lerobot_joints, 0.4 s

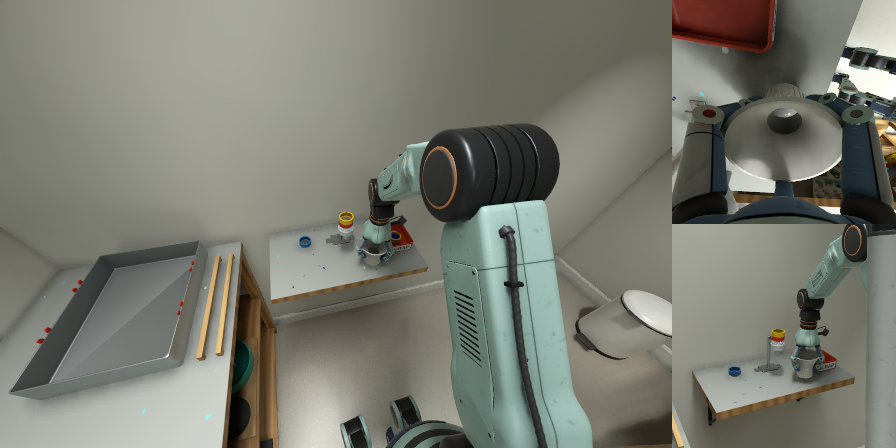R joints 9 27 97 2 46 -165, 486 -83 57, -1 0 -100, -90 43 1, 51, tips 0 -33 146, 30 17 146, -29 16 146. Torso joints 225. Camera 54 185 658, 69 -22 -69, -30 -95 0
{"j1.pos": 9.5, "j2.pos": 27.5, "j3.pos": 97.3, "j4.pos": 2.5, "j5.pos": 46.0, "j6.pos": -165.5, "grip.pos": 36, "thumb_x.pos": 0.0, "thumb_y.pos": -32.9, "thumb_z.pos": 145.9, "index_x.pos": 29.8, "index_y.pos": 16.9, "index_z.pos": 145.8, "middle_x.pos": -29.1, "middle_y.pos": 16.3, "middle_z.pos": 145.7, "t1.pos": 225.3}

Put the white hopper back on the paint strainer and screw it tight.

{"j1.pos": 9.1, "j2.pos": 20.8, "j3.pos": 92.8, "j4.pos": 2.0, "j5.pos": 57.1, "j6.pos": -168.2, "grip.pos": 25, "thumb_x.pos": 0.0, "thumb_y.pos": -6.3, "thumb_z.pos": 134.7, "index_x.pos": -3.0, "index_y.pos": -1.2, "index_z.pos": 128.4, "middle_x.pos": 2.7, "middle_y.pos": -1.5, "middle_z.pos": 128.3, "t1.pos": 225.4}
